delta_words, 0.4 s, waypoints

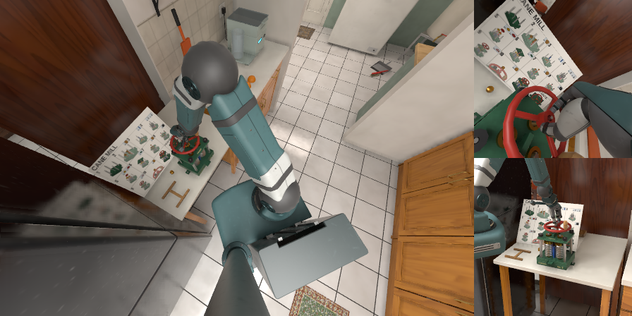R -277 699 449, 7 99 14, -87 -1 50, 12, tips 16 28 124, 15 66 125, 6 45 63. Base. Camera 929, 0 90 44, 100 0 0

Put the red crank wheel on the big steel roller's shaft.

R down 5 near 1 tipaway 1 ccw 2 tipright 1 close 12t502527490i504474490m500500500 B500500500
